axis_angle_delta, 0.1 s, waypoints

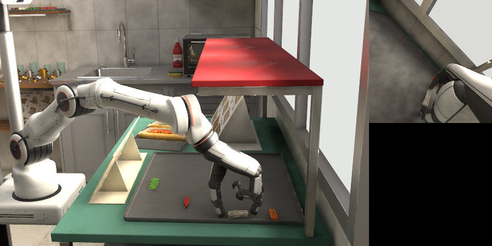R 767 -385 25, 2 -8 -100, 98 19 0, 40, tips 21 24 177, 21 109 178, 9 62 105, -14 57 94, -31 56 85. Base. Camera 720 -1406 540, -8 96 -27, 100 8 -2

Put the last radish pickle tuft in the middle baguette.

position: 0.0 -0.1 -0.1; rotation: -0.40 -0.92 0.05 0.6; gripper: 1.4; thumb: 0.0 1.4 0.0; index: 0.0 -1.1 0.0; middle: 0.0 0.0 0.0; ring: 0.0 0.0 0.0; little: 0.0 0.0 0.0
base: 0.0 0.0 0.0
